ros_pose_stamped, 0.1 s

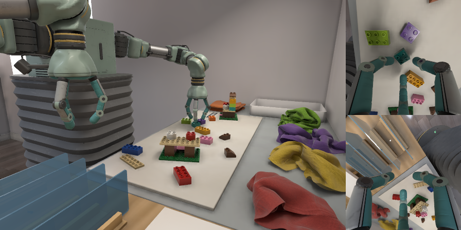R 350 -281 190, 0 0 -100, -34 94 0, 47, tips 0 -31 146, 28 16 146, -27 16 147. L 397 329 60, 0 0 -100, 72 70 0, 47, tips 0 31 147, 28 -16 146, -27 -16 147. Base. Camera 758 -608 317, -45 86 -24, 89 46 0
right_pose: {position: {x: 0.3504, y: -0.2806, z: 0.1904}, orientation: {x: 0.174, y: -0.985, z: 0.002, w: 0.002}}
right_gripper: {position: 0.0470}
right_thumb: {thumb_x: 0.0000, thumb_y: -0.0313, thumb_z: 0.1463}
right_index: {index_x: 0.0277, index_y: 0.0158, index_z: 0.1462}
right_middle: {middle_x: -0.0272, middle_y: 0.0156, middle_z: 0.1467}
left_pose: {position: {x: 0.3973, y: 0.3287, z: 0.0603}, orientation: {x: -0.390, y: -0.921, z: 0.001, w: 0.001}}
left_gripper: {position: 0.0470}
left_thumb: {thumb_x: 0.0000, thumb_y: 0.0313, thumb_z: 0.1465}
left_index: {index_x: 0.0277, index_y: -0.0157, index_z: 0.1464}
left_middle: {middle_x: -0.0271, middle_y: -0.0158, middle_z: 0.1465}
base: {forward: 0.0000, left: 0.0000, turn_left: 0.000}

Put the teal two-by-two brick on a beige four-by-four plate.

right_pose: {position: {x: 0.3505, y: -0.2810, z: 0.1902}, orientation: {x: 0.174, y: -0.985, z: 0.001, w: 0.002}}
right_gripper: {position: 0.0471}
right_thumb: {thumb_x: 0.0000, thumb_y: -0.0314, thumb_z: 0.1463}
right_index: {index_x: 0.0271, index_y: 0.0157, index_z: 0.1463}
right_middle: {middle_x: -0.0268, middle_y: 0.0154, middle_z: 0.1463}
left_pose: {position: {x: 0.3935, y: 0.3412, z: 0.0562}, orientation: {x: -0.355, y: -0.935, z: 0.002, w: 0.001}}
left_gripper: {position: 0.0471}
left_thumb: {thumb_x: 0.0000, thumb_y: 0.0309, thumb_z: 0.1465}
left_index: {index_x: 0.0277, index_y: -0.0158, index_z: 0.1464}
left_middle: {middle_x: -0.0274, middle_y: -0.0159, middle_z: 0.1463}
base: {forward: 0.0000, left: -0.0001, turn_left: 0.000}
